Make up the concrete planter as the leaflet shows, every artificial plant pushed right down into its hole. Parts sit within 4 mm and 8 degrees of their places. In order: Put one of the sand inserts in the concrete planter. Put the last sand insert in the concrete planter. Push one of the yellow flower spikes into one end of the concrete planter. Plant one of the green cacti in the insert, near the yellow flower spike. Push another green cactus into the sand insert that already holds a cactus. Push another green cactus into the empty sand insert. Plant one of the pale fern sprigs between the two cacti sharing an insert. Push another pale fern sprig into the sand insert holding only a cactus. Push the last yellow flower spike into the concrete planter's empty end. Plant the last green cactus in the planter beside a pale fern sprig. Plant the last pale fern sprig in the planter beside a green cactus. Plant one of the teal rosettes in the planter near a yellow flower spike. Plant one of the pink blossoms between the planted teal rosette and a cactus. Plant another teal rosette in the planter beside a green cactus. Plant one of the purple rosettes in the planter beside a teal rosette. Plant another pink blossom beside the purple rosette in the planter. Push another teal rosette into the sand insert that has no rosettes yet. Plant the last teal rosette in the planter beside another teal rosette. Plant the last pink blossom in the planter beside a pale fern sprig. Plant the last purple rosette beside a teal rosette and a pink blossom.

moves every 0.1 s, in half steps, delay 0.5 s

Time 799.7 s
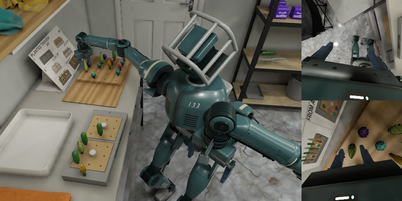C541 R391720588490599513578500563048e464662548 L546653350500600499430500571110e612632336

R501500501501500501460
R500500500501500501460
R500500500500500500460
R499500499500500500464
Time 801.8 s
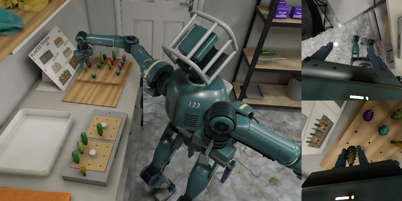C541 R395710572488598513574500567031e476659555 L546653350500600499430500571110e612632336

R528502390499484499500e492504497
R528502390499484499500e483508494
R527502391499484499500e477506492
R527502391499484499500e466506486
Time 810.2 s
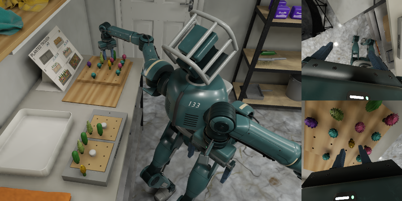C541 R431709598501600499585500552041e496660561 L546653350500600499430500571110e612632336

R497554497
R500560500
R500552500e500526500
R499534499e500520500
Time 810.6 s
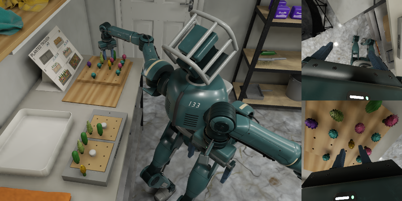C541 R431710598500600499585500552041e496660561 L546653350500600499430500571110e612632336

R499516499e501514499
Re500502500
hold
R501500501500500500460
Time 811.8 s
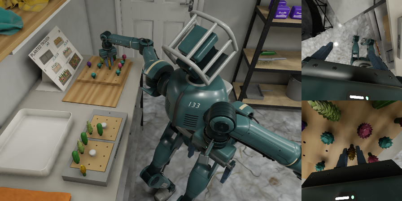C541 R431724598500600499585500552024e496666561 L546653350500600499430500571110e612632336

R500444497
R503432489500498500500
R506444463500496500500e523482503
R508466435500494500500e538492504
R511486409500494500500e547500504
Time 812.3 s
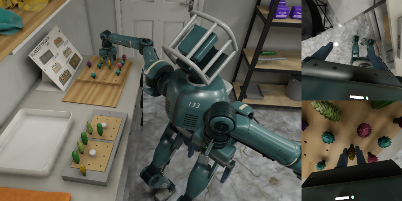C541 R431722598500600499585500552023e496666561 L546653350500600499430500571110e612632336

R514496395500492500500e548504503
R515502388499490499500e538506501
R515502385499488499500e531504500
R515504385497488500500e523506500
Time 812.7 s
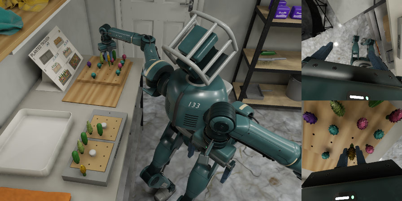C541 R431710593500600500584500554023e498661561 L546653350500600499430500571110e612632336

R515502385497488500500e514506500
R515502385499488499500e500502500
R514502387499486499500e492500500
R513502385497486500500e483502500
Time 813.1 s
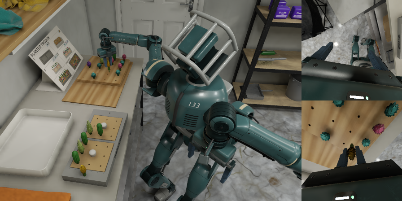C541 R434709571500600501581500559023e508661562 L546653350500600499430500571110e612632336

R515502385497486500500e477502500
R514502384497486500500e466502500
R515502385500486500500e453502499
R514502384500488500500e439500496
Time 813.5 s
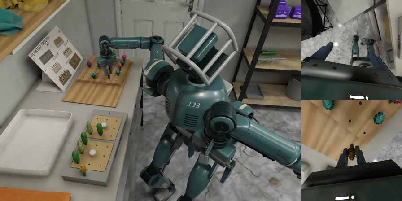C541 R437709548500600501575500566023e511662562 L546653350500600499430500571110e612632336

R514502387499488499500e431498493
R515504385499490499500e417502487
R514504390499490499500
R513506400497492500500
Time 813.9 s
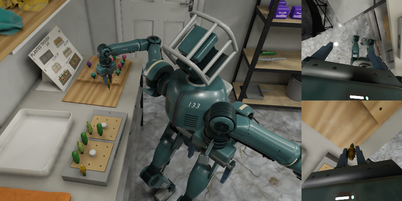C541 R440709524499600500568500573024e506662562 L546653350500600499430500571110e612632336

R511510415497494500500
R510510439
R504510465500498500500
R501508484
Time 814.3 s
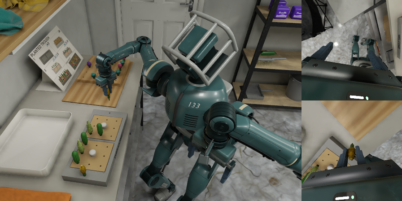C541 R443710500500600501562500578024e492662560 L546653350500600499430500571110e612632336

hold
hold
hold
R501506499
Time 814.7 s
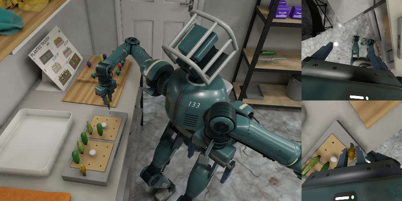C541 R445712485500600500559500581024e475661554 L546653350500600499430500571110e612632336

R501514499
R501522499
R500524500
R500526500
R499528501500500500500
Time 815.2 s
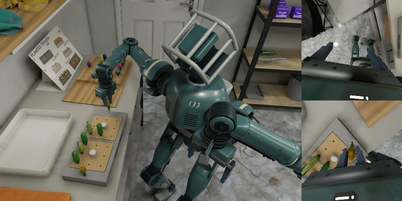C541 R445712484500600500559500581024e473661553 L546653350500600499430500571110e612632336

R499526501
R499522501
R499514501
hold
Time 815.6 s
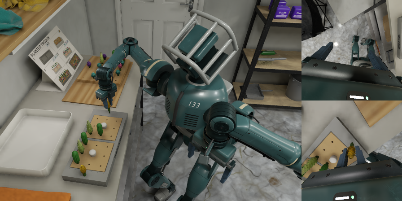C541 R446716483500600500559500581024e473661553 L546653350500600499430500571110e612632336

hold
hold
R499514501500500500510
hold
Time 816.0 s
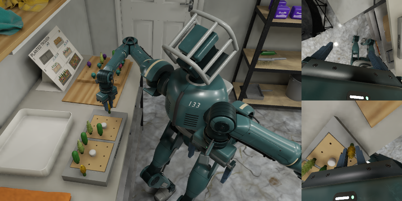C541 R446720483499600500559501581024e473660553 L546653350500600499430500571110e612632336

hold
hold
R500494500
R500476500e501508499
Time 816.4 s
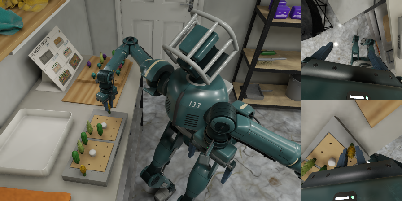C541 R446720483499600500559501581024e473660553 L546653350500600499430500571110e612632336

R501454499e503512503
R503430500
R500416506
R497430528501502501500
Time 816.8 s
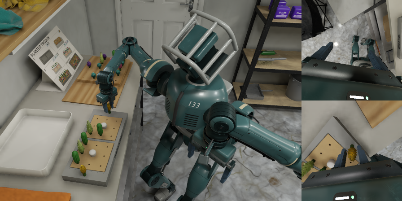C541 R446722483499600500559501581034e473660553 L546653350500600499430500571110e612632336

R496454552501506501500
R493480581504508501500
R492494602506510503500e595490530
R492500610506510503500e606482527
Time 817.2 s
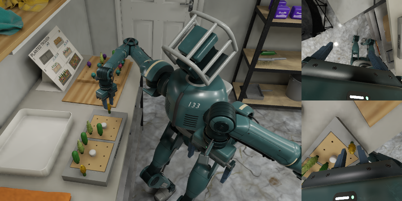C541 R446713483499600499559501581034e474662554 L546653350500600499430500571110e612632336

R492502610507510504500e599488520
R490502612507512504500e583498510
R489500613507514504500e574502506
R490500615508514506500e568504503
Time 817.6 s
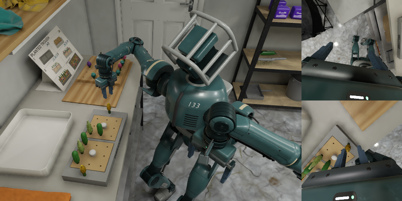C541 R445703493498600500561501579034e482662557 L546653350500600499430500571110e612632336

R492502613508514506500e557506500
R492502610508514506500
R490502612508514506500
R489500610508516506500
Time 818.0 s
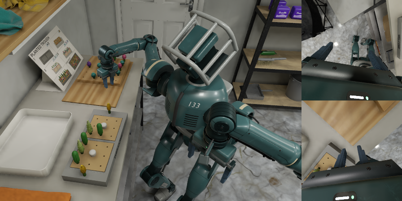C541 R443703516496600505567500574034e503660561 L546653350500600499430500571110e612632336

R490500612508516506506e520500497
R490500612510516507500e513506499
R492500610510514507500e507502499
R490500612508514506500e500498500
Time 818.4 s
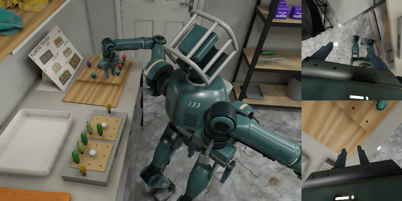C541 R442703540493599510574499567034e515661561 L546653350500600499430500571110e612632336

R490502612508514506500e493502501
R487500612508514506500e483504503
R490502612508514506500
R489502610507512507500
